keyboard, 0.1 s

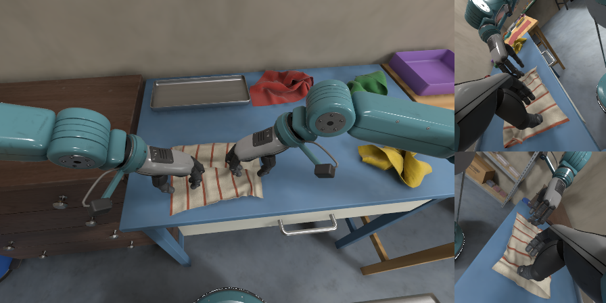R 52 425 249, -1 100 3, -100 -1 9, 34, tips 15 22 125, 21 71 125, 4 71 125. L -101 427 213, 0 100 3, -95 1 -32, 33, tips 15 -23 124, 21 -71 125, 4 -71 126. Base. Head -6 54. Camera 1260, 0 81 58, 100 0 0

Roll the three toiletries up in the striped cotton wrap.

R> a1 f4 s7 L> d1 f4 s8
